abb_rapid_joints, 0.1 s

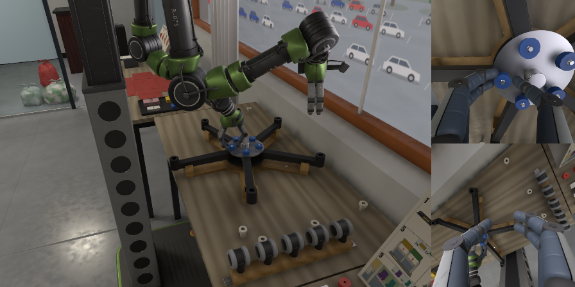R joints 24 -3 122 44 -104 111, 448 -297 361, 11 1 -99, -50 -87 -6, 36, tips 0 -27 146, 12 26 147, -12 26 147. L joints -54 -15 89 -37 -52 -115, 305 0 96, 0 1 -100, 99 -12 0, 27, tips 0 24 145, 12 -16 145, -12 -22 146. Torso joints 797. Base. Camera -84 -1026 740, 26 83 -50, 95 -32 -3
T_ROB_R: MoveAbsJ [24.3,-2.7,122.4,44.3,-103.7,110.8], vmax, fine, tool0;
T_ROB_R: g_MoveTo 36.4;
T_ROB_R: Set_thumb [0.0,-27.4,145.9];
T_ROB_R: Set_index [11.5,26.2,146.8];
T_ROB_R: Set_middle [-11.5,25.8,146.9];
T_ROB_L: MoveAbsJ [-54.2,-14.5,89.2,-37.3,-51.6,-115.3], vmax, fine, tool0;
T_ROB_L: g_MoveTo 26.5;
T_ROB_L: Set_thumb [0.0,24.2,144.6];
T_ROB_L: Set_index [11.5,-16.4,144.8];
T_ROB_L: Set_middle [-11.5,-22.5,146.3];
Set_torso [796.7];
Set_base [0.0,0.0,0.0];

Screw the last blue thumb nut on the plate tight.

T_ROB_R: g_MoveTo 36.2;
T_ROB_R: Set_index [11.5,26.1,146.8];
T_ROB_R: Set_middle [-11.5,25.7,147.0];
T_ROB_L: MoveAbsJ [-54.3,-14.5,89.2,-37.3,-51.7,-115.1], vmax, fine, tool0;
T_ROB_L: g_MoveTo 39.0;
T_ROB_L: Set_thumb [0.0,27.2,145.6];
T_ROB_L: Set_index [11.5,-31.4,146.8];
T_ROB_L: Set_middle [-11.5,-25.7,146.3];
Set_base [0.1,0.1,0.0];
